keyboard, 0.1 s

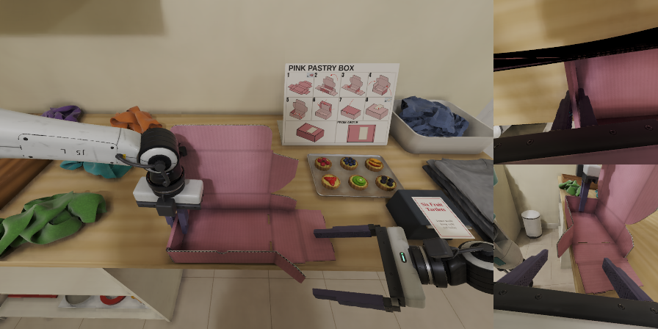R 162 463 182, -85 47 22, 25 -1 97, 120. L -172 477 271, -9 100 1, 100 9 0, 13. Base. Camera 505, 0 68 73, 100 0 0

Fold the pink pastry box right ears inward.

R> a8 f2 w5 e1 z2 L> x3
